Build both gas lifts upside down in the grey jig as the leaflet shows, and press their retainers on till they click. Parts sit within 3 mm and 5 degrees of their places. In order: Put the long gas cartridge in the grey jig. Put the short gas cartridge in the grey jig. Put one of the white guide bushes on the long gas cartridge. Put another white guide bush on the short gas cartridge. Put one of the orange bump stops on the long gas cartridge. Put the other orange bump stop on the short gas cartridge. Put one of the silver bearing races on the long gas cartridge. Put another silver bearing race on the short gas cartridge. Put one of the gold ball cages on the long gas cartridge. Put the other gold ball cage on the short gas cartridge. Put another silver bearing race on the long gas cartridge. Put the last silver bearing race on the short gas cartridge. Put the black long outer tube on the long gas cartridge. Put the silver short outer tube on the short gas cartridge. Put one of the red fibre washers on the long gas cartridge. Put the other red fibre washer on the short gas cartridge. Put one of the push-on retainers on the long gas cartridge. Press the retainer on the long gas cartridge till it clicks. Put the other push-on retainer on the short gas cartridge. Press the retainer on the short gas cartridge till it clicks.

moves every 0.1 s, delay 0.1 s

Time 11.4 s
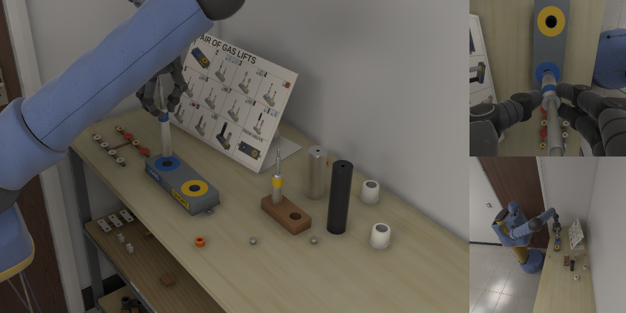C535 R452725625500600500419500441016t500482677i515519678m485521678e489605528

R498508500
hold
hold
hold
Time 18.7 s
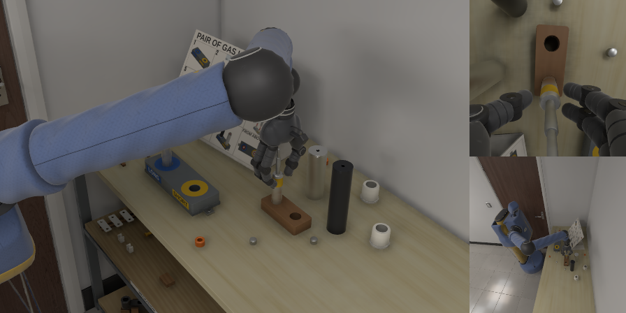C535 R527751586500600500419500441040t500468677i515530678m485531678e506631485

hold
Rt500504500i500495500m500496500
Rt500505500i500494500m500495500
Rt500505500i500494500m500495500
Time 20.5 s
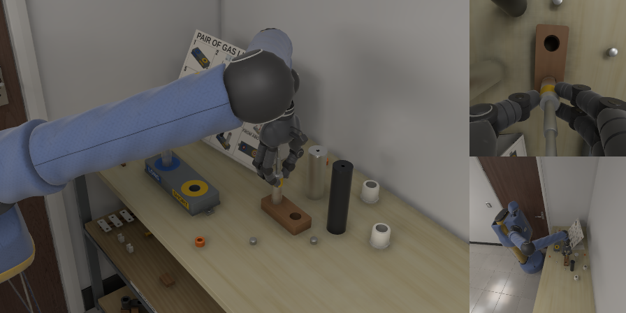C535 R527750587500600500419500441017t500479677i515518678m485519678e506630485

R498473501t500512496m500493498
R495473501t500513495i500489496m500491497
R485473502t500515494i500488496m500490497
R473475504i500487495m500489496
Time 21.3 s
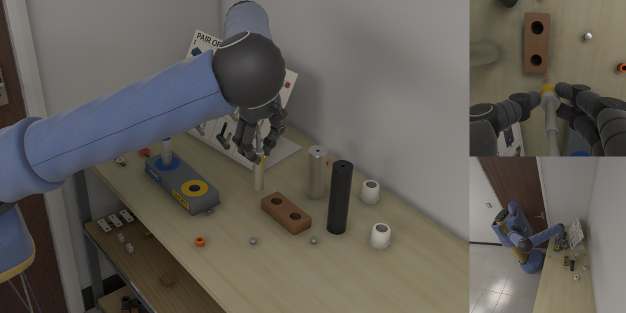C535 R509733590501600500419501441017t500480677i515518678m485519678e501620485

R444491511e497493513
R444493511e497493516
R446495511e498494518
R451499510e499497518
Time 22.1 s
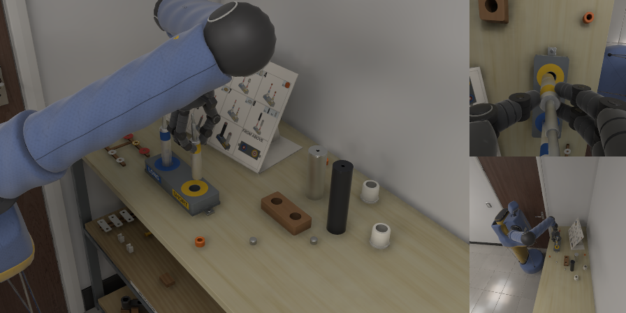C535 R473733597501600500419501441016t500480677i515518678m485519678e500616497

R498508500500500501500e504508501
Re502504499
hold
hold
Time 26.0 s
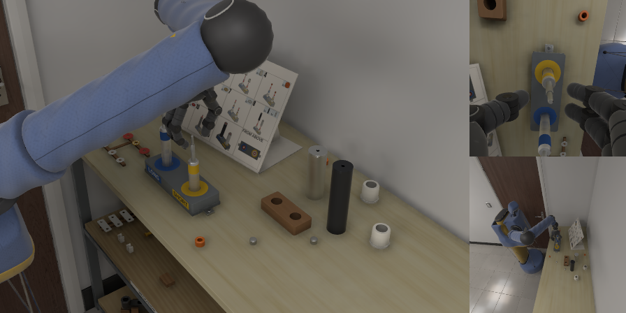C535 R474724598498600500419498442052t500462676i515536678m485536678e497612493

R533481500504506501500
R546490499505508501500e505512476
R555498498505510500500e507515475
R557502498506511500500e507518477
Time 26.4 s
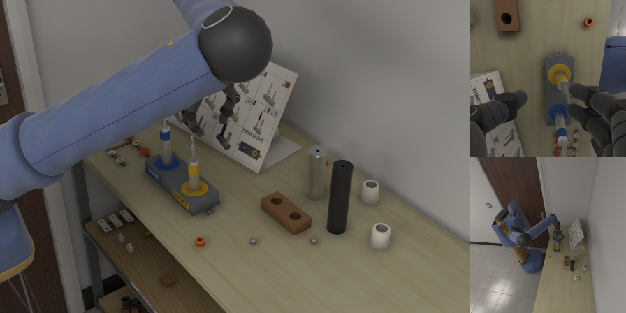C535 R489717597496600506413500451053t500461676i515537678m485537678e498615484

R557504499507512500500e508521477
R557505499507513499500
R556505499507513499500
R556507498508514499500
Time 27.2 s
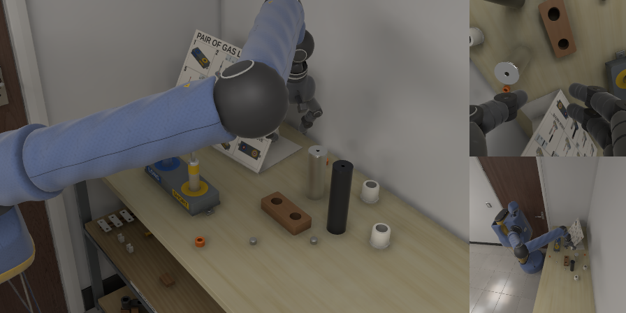C535 R538723596500596526401504486053t500461676i515537678m485537678e504632470

R555512499509514499500e507523491
R554514500508514500500
R553516500508513500500
R553519500508513499500
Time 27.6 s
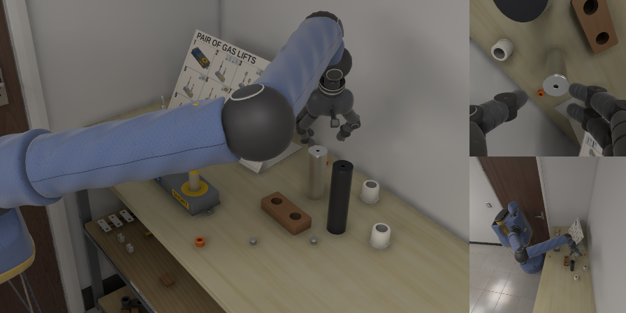C535 R561729596505593536400503506053t500461676i515537678m485537678e507640468

R552523501508513499500
R547527502507512499500e509525506
R539535504506510499500e509526507
R530540505506509499500e509529506
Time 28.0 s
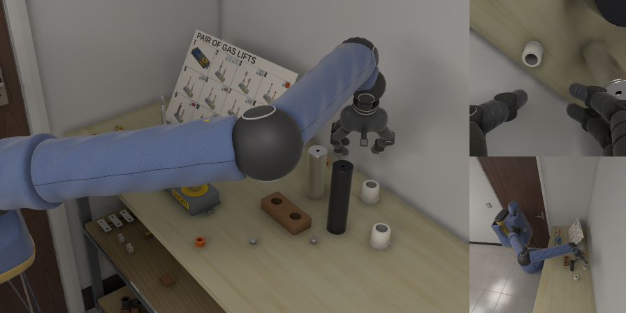C535 R583739596511589543403501523053t500461676i515537678m485537678e511650470

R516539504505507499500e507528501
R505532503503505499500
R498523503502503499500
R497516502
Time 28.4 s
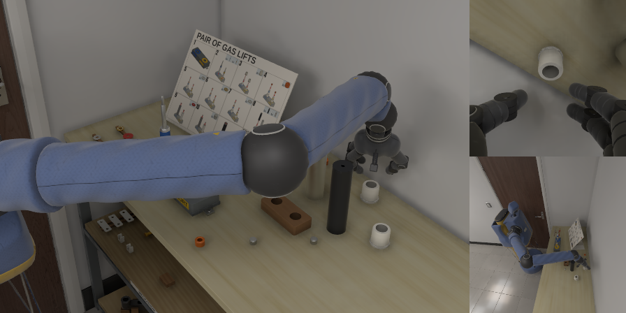C535 R590755598515587547405500531053t500461676i515537678m485537678e513658470

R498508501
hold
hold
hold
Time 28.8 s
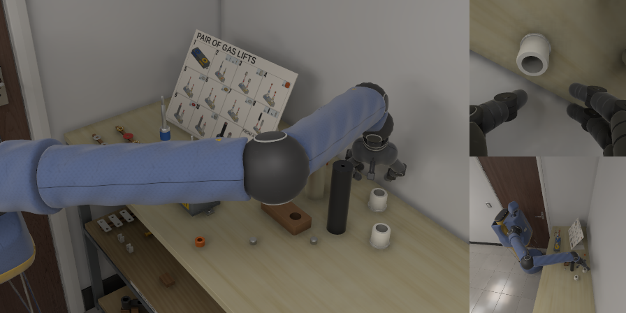C535 R590758598516587547405500532054t500461676i515537678m485537678e513660470

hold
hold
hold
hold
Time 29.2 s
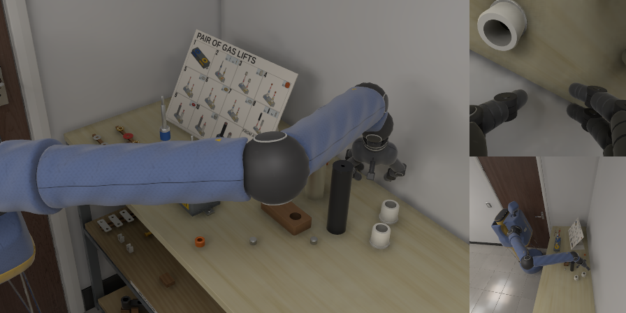C535 R590758598516587547405500532054t500461676i515537678m485537678e513660470

R502492490500504500500
R506487479500508500500
R510485466500513500500
R512489460500516500500e493501473
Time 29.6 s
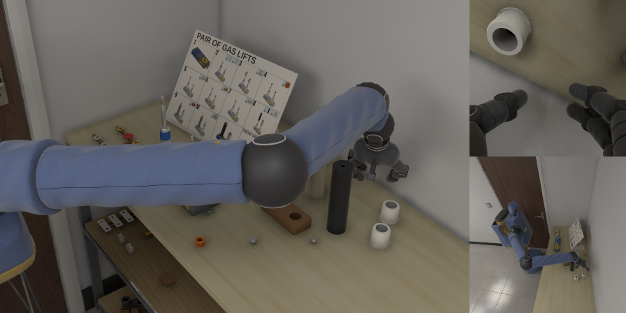C535 R592756592520587546408500539054t500461676i515537678m485537678e511660463

R512495463500514500500e494501478
R509502473500510500500
R505509486
R502512494499502500500
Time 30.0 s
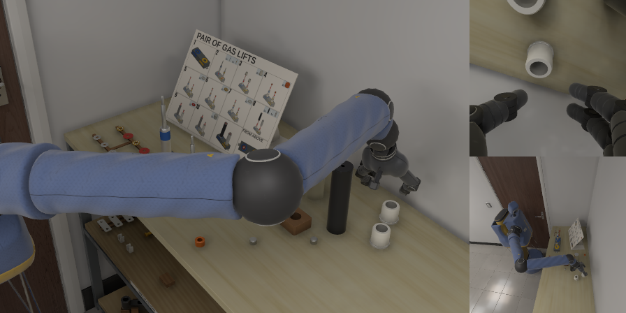C535 R597755578527586542416499555054t500461676i515537678m485537678e509661456

R499508500
R498502501
hold
hold
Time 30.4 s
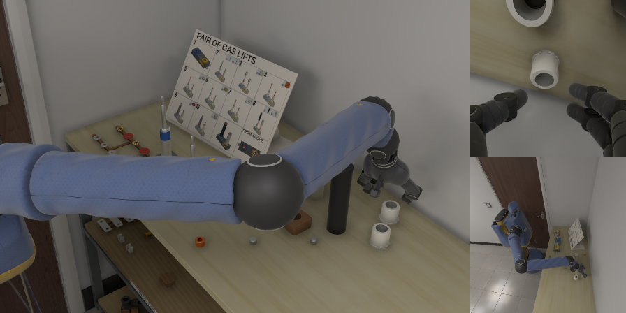C535 R597759578527587541417500556054t500461676i515537678m485537678e509662456

hold
R500501495
R501505491
R501511493
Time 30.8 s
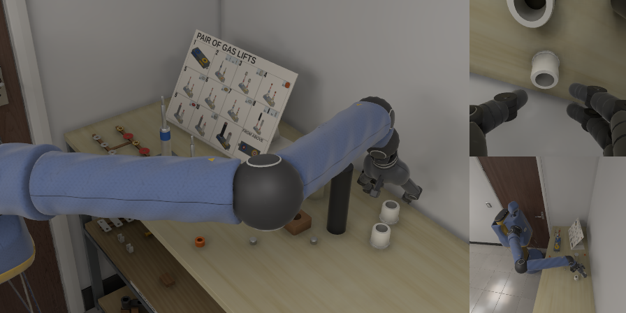C535 R598759576527587541417500556054t500461676i515537678m485537678e509662455

R499515498
R498518500
R498518500
R499514500
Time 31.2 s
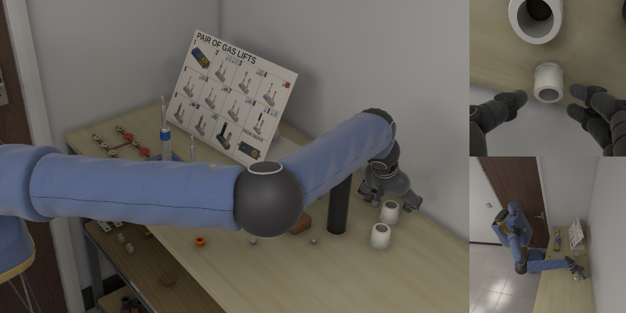C535 R598767575527587541417500556054t500461676i515537678m485537678e510666455

R499509500
hold
hold
Rt500504500i500496500m500496500
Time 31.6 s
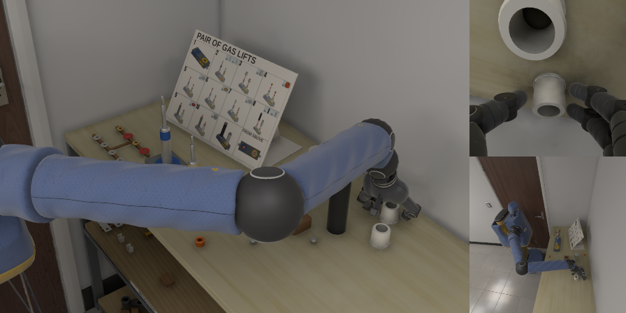C535 R598770575527587541417500556054t500461676i515537678m485537678e510667455

Ri500495500m500495500
Rt500504500i500495500
Rt500504500i500495500m500495500
Rt500504500i500495500m500495500
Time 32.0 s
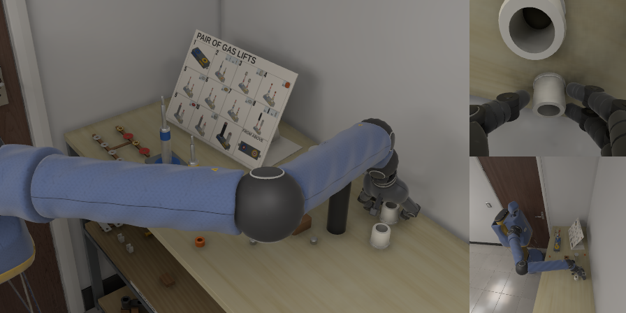C535 R598770575527587541417500556045t500465676i515533678m485533678e510667455

Rt500504500i500495500m500495500
Rt500504500i500495500m500495500
Rt500499500i500495500m500501500
Rt500503499i500498499m500498499
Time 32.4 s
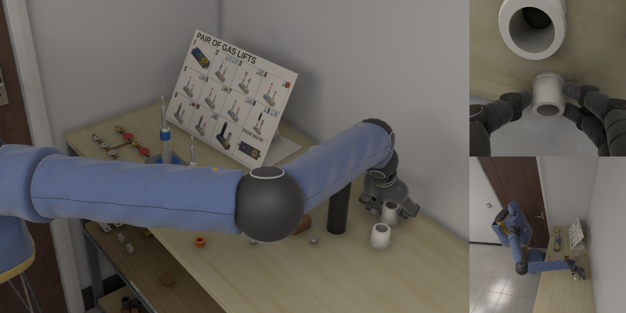C535 R598770575527587541417500556038t500468677i515528678m485529678e510667455

Rt500509497i500495498m500494498
Rt500514496i500492497m500490497
Rt500510497i500493498m500492498
hold
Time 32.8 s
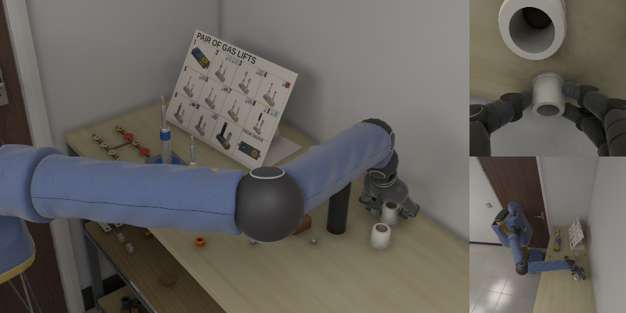C535 R598770575527587541417500556035t500470676i515527678m485529677e510667455

Rt500509498
hold
hold
R499491501t500511497i500492498e500496502
R499483501m500492498e499493501
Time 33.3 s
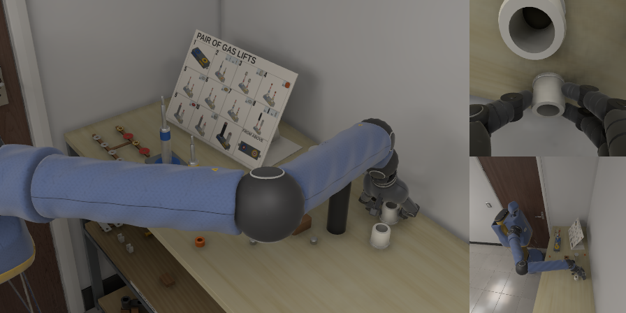C535 R598769575527587541417500556035t500470676i515527678m485528677e510666455

R498473503500501499500e499492501
R498468505t500511497i500491498m500491498e499489503
R497458509500501500500t500512496
R493453511500502501500i500490497m500490498
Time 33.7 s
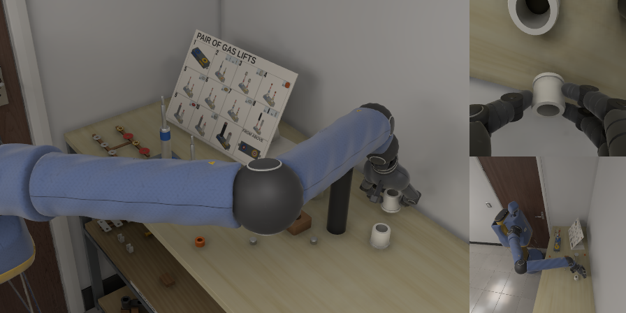C535 R598757577528586541418500557035t500470676i515527678m485528678e509661455

R482452514500503500500t500513496
R472455516500503500500t500513496i500489497m500489497
R463461518499503500500e497483503
R458465520e497483504
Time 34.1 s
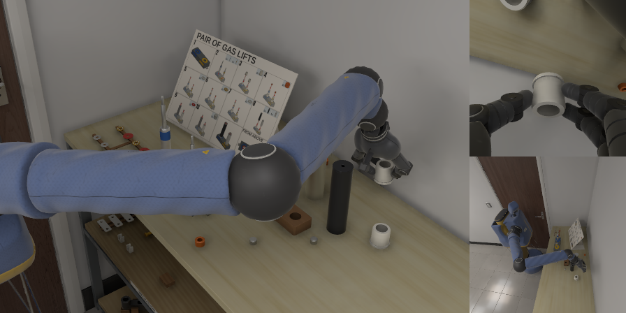C535 R588739583530586540420500560035t500470676i515527678m485528678e507654455

R454470520500503500500e497485503
R452473519500503501500e497487502
R451475519500503501500e498487506
R451477519499503501500e499487509
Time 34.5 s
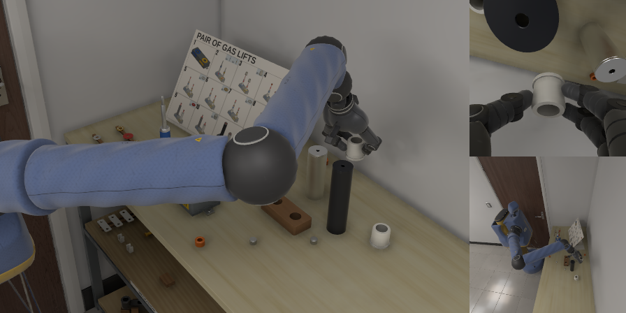C535 R569728591532586539423500564035t500470676i515527678m485528678e506647456

R449479519499503501500e499486511
R449480519500503501500e499486511
R448481518500503500500e499486513
R448482517500504500500e499484516
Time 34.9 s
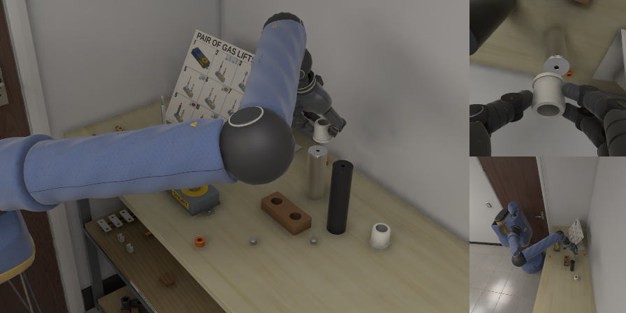C535 R548720599534586537426500567035t500470676i515527678m485528678e505640461

R447482517500504501500e498482518
R447484516500503501500e498482520
R447484515499503501500e498482521
R447484515499503501500e497481523
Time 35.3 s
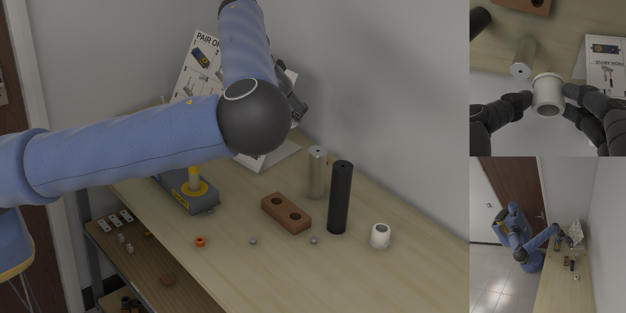C535 R527713605536586535430500571035t500470676i515527678m485528678e504632469

R446485515499503501500e496479525
R446486514500503501500e489469526
R446486514500503501500e484461527
R445486513500503500500e482461529
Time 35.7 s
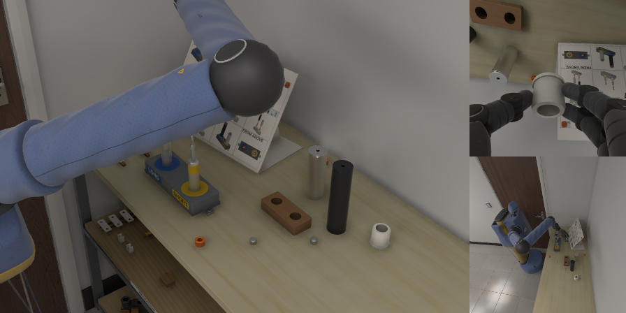C535 R505708611537586534433500575035t500470676i515527678m485528678e499618481

R445486513499503500500e477456530
R445487512499503501500e475459531
R446487512499503501500e478468531
R446488513500503501500e481475533
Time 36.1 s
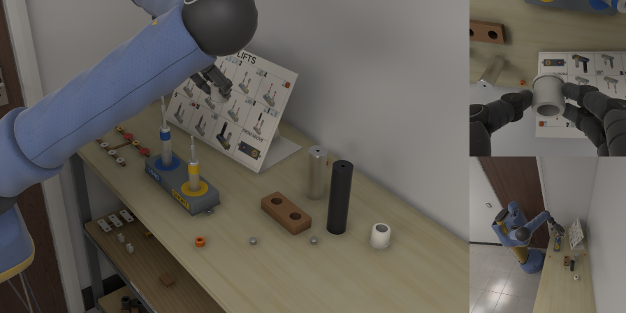C535 R483702617539586531437500578035t500470676i515527678m485528678e489600495

R446489513500502501500e472467533
R446489514500502501500e464460532
R449490513499502500500e467467531
R454491512499502500500e476480528
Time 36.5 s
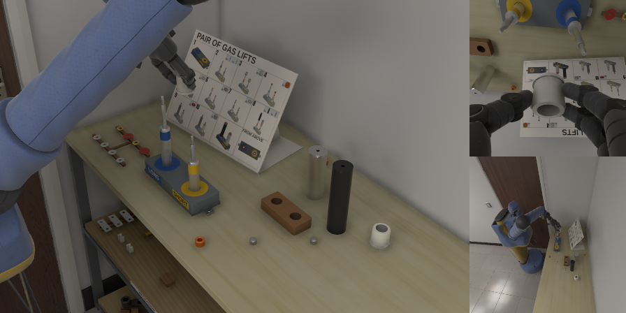C535 R461698622541586530440500580035t500470676i515527678m485528678e475585510

R467496508500501501500e486491520
R480501505e494496512
R490507502500500501500
R495510501
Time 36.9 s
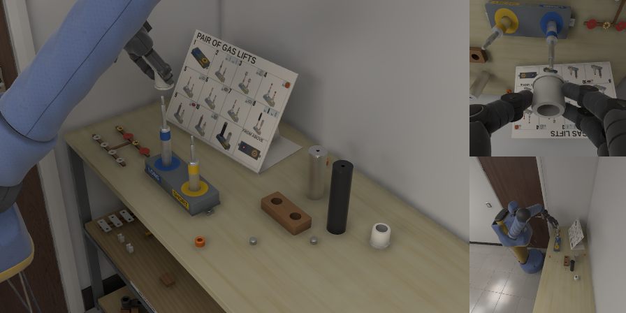C535 R451699625541587530441500581035t500470676i515527678m485528678e470581517

R498507501
hold
R498499500
hold
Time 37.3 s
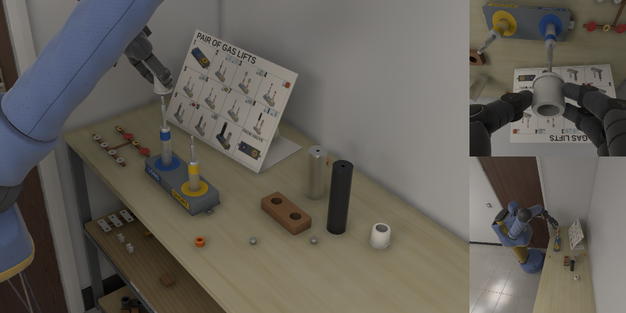C535 R451701625540587529441500581035t500470676i515527678m485528678e471582518

hold
hold
R499499501
hold
hold
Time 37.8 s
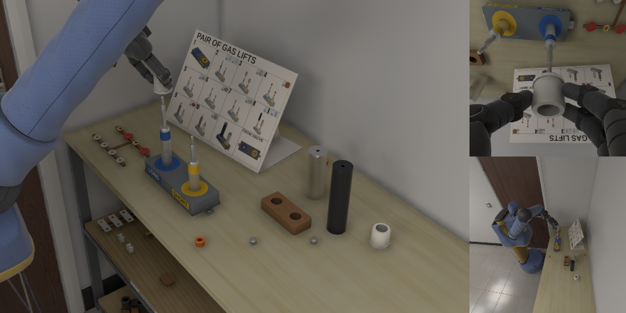C535 R451701625540587529441500581035t500470676i515527678m485528678e471583518

R499499500
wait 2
R498504500
R498509500500500501500
R498515500
R499519500500500501500
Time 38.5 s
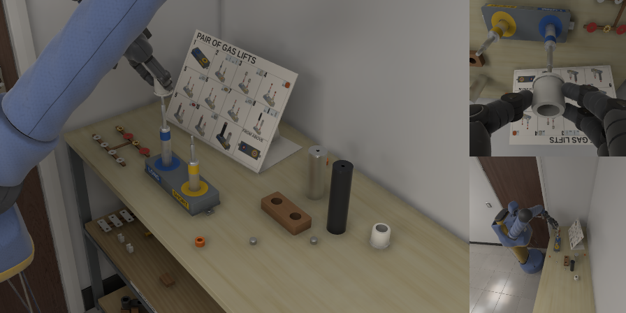C535 R451704625539587529441499581035t500470676i515527678m485528678e473585520

R498528500e511514513
R498536500e512517519
R498540499e513520523
R498538500e514520522
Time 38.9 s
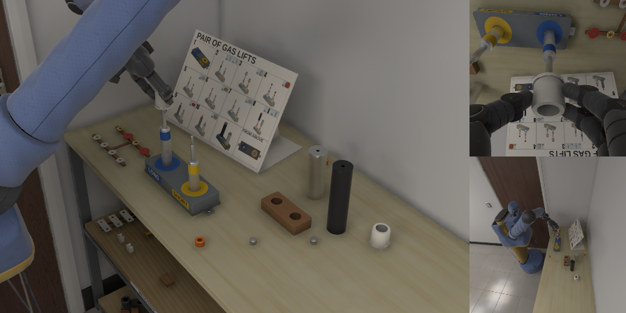C535 R451717625539587529441499581035t500470676i515527678m485528678e477591528

R498530500e511517517
R498522499e509514512
R498514499e507510507
R498512500e506510507
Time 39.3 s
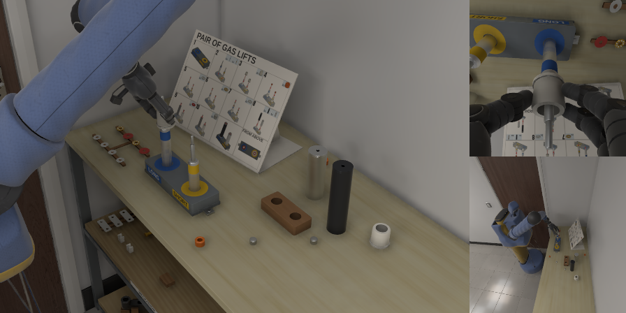C535 R451730625539587529441499581035t500470676i515527678m485528678e479596535

R498516501e508511509
R499522500e509516513
R499529500e510520517
R498534500e511524520
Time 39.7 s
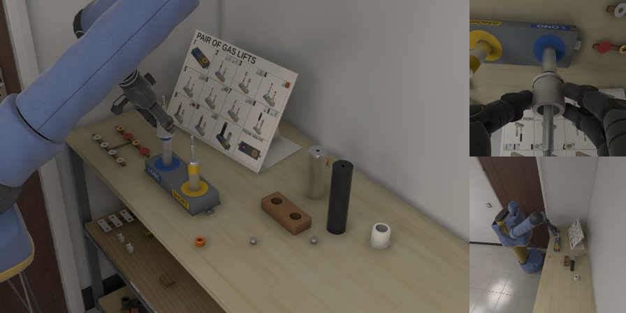C535 R451738625539587529441499581035t500470676i515527678m485528678e481602541

R498536500e511526522
R498535500501500500500e511527521
R499532500e510525518
R499527499
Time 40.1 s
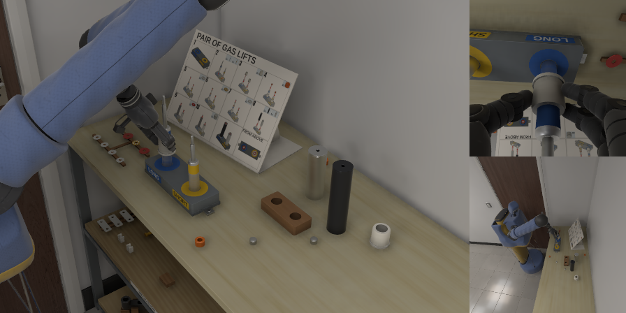C535 R451753625539587530441499581035t500470676i515527678m485528678e485612551

R499517500
R498509500
R498503500
hold
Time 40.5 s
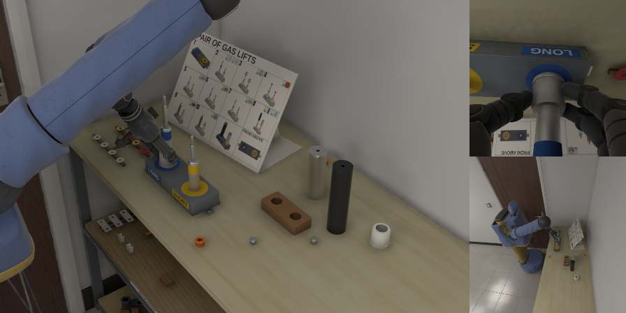C535 R451760625539587530441499581035t500470676i515527678m485528678e486616554

hold
R499499500
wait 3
Rt500508498i500493498m500494498
Rt500501500i500499500m500499500
Rt500499500i500501500m500501500
Rt500498500i500502500m500502500
Rt500497500i500503500m500503500
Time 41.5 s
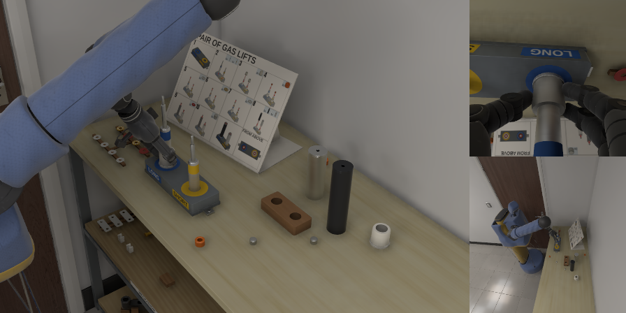C535 R451760625539587530441499581039t500468676i515529678m485530678e486616554

Rt500494500i500508500m500506500
hold
hold
hold
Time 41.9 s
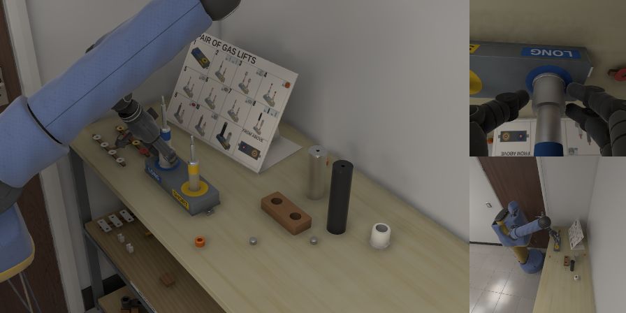C535 R451760625539587530441498581051t500463676i515536678m485536678e486616554

hold
R497495499
R493485495
R489476492
R486471490
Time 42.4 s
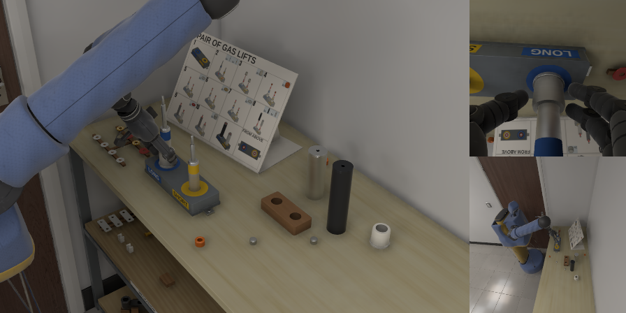C535 R450756624539587530441498581051t500462676i515536678m485536678e484612551

R485469490t500499500i500501500m500502500e488475486
R484467491499500500500e485472486
R483463490m500501500e485470480
R485456486e486468469
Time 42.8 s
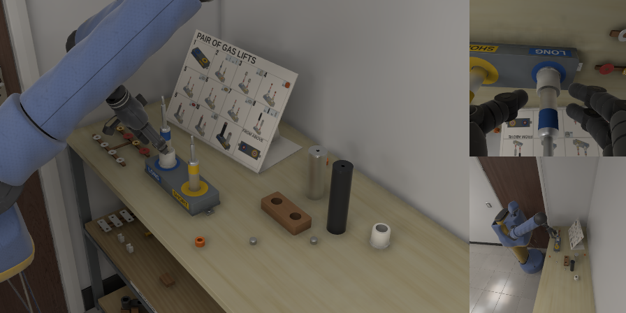C535 R444743619539587530441498581053t500462676i515537678m485537678e478599546

R493453482e492471454
R509455478e503480439
R526463476e515494429
R540472476500499500500e523507424
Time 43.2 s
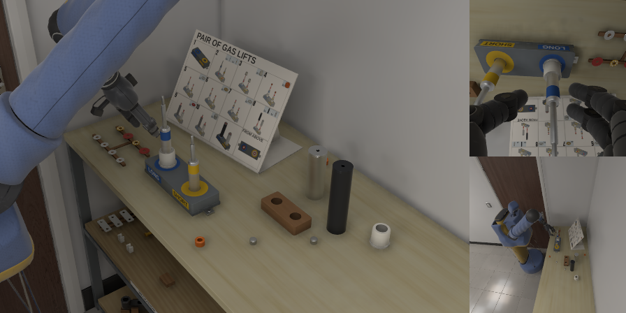C535 R444725611539587530441499581053t500462676i515537678m485537678e477590522

R547480476500498500500e526517423
R550485477500497499500e526524424
R550487477500496499500e523530426
R550488477500495499500e519534426
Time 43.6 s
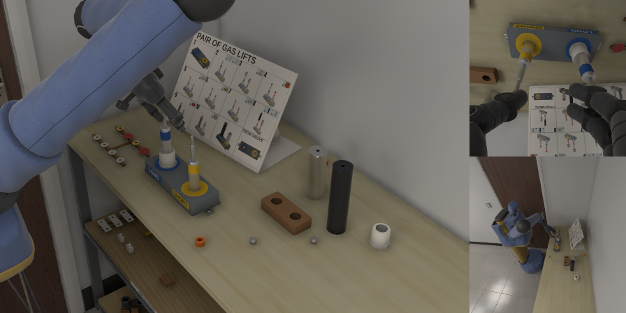C535 R464718601537587532438498578053t500462676i515537678m485537678e487599490

R550488477500495499500e515536428
R551489477500495499500e511537432
R551489478500494499500e508538436
R551490478500493499500e505539440
